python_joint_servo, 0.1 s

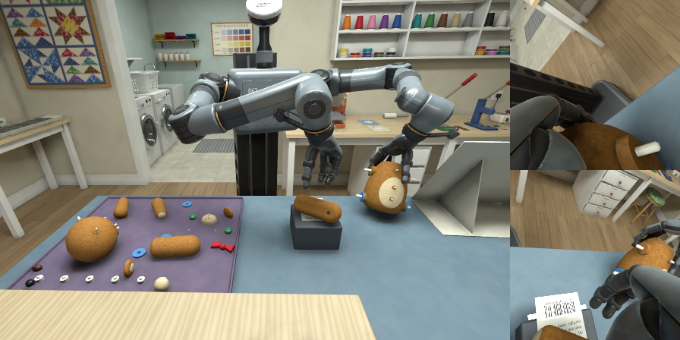R joints 69 35 -48 92 95 -93 -52, 546 0 171, 13 -18 -98, -47 85 -22, 67, tips 17 5 124, 27 89 124, 6 89 124, -13 41 67. L joints 66 84 -67 109 119 -91 -152, 490 289 118, 27 -32 -91, 95 -3 30, 96, tips 17 9 123, 29 -102 124, 6 -104 126, -17 -97 122. Torso joints 625. Base. Camera 1068 -289 469, -88 21 -42, 24 97 -2
right.servo_j([1.203, 0.603, -0.835, 1.603, 1.662, -1.624, -0.911])
right.gripper.move(0.067)
right.move_thumb(0.017, 0.005, 0.124)
right.move_index(0.027, 0.089, 0.124)
right.move_middle(0.006, 0.089, 0.124)
right.move_ring(-0.013, 0.041, 0.067)
left.servo_j([1.157, 1.471, -1.161, 1.895, 2.085, -1.590, -2.659])
left.gripper.move(0.096)
left.move_thumb(0.017, 0.009, 0.123)
left.move_index(0.029, -0.102, 0.124)
left.move_middle(0.006, -0.104, 0.126)
left.move_ring(-0.017, -0.097, 0.122)
torso.move(0.625)
base.move(0.000, 0.000, 0.000)

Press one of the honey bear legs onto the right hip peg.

right.servo_j([1.323, 0.486, -0.916, 1.468, 1.613, -1.696, -1.027])
right.gripper.move(0.068)
right.move_thumb(0.017, 0.004, 0.124)
right.move_index(0.028, 0.089, 0.124)
left.servo_j([1.158, 1.474, -1.158, 1.901, 2.088, -1.590, -2.656])
left.gripper.move(0.081)
left.move_thumb(0.020, -0.042, 0.123)
left.move_index(0.033, -0.071, 0.126)
left.move_middle(0.001, -0.081, 0.125)
left.move_ring(-0.023, -0.092, 0.123)
